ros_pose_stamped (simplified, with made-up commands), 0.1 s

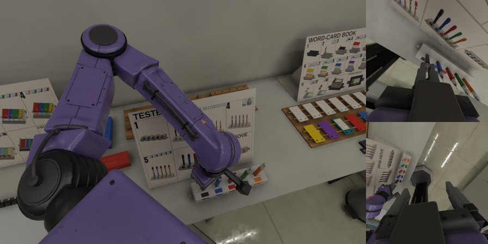R 380 -188 416, 0 0 -100, 0 -100 0, 94. L 288 86 129, 0 0 -100, 97 -26 -1, 11. Base. Head 36 54. Camera 109 43 671, 48 35 -81, 59 -81 0
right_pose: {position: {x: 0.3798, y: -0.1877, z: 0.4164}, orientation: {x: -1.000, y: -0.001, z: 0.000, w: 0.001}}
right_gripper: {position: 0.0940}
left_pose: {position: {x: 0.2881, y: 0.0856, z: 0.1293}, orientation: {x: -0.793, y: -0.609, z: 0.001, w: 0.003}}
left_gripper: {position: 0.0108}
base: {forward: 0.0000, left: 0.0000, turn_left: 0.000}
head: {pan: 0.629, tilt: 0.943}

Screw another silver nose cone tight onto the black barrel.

right_pose: {position: {x: 0.3797, y: -0.1877, z: 0.4164}, orientation: {x: -1.000, y: -0.001, z: -0.001, w: 0.001}}
left_pose: {position: {x: 0.2882, y: 0.0857, z: 0.1292}, orientation: {x: -0.771, y: -0.637, z: 0.001, w: 0.003}}
left_gripper: {position: 0.0248}
head: {pan: 0.626, tilt: 0.941}
